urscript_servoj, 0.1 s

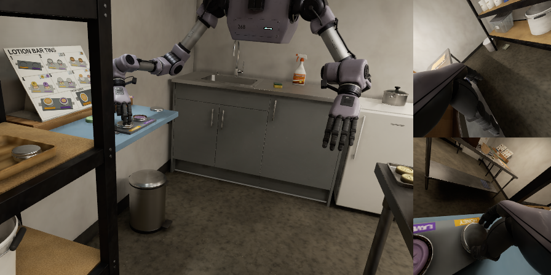R joints 11 31 86 62 -78 -58, 487 -383 43, 0 0 -100, 58 82 0, 53, tips 15 13 124, 24 81 126, 5 81 125, -11 40 66, -27 37 60. L joints -3 39 113 31 -69 15, 473 425 138, 0 0 -100, -100 0 0, 96, tips 15 12 123, 26 -105 124, 5 -106 125, -16 -106 122, -40 -102 103. Torso joints 694. Base. Camera 1428 492 424, -84 -43 -33, -48 88 7
servoj([0.1957, 0.5361, 1.5077, 1.0750, -1.3539, -1.0111]) # right
rq_move(113) # right
set_thumb([0.015, 0.013, 0.124]) # right
set_index([0.024, 0.081, 0.126]) # right
set_middle([0.005, 0.081, 0.125]) # right
set_ring([-0.011, 0.040, 0.066]) # right
set_little([-0.027, 0.037, 0.060]) # right
servoj([-0.0541, 0.6755, 1.9757, 0.5375, -1.2057, 0.2669]) # left
rq_move(0) # left
set_thumb([0.015, 0.012, 0.123]) # left
set_index([0.026, -0.105, 0.124]) # left
set_middle([0.005, -0.106, 0.125]) # left
set_ring([-0.016, -0.106, 0.122]) # left
set_little([-0.040, -0.102, 0.103]) # left
set_torso([0.694])
set_base([0.000, 0.000, 0.0000])

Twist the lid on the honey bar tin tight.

servoj([0.1935, 0.5304, 1.5015, 1.0700, -1.3495, -1.0167]) # right
rq_move(115) # right
set_index([0.024, 0.080, 0.126]) # right
set_middle([0.005, 0.080, 0.125]) # right
servoj([-0.0547, 0.6768, 1.9762, 0.5382, -1.2055, 0.2676]) # left
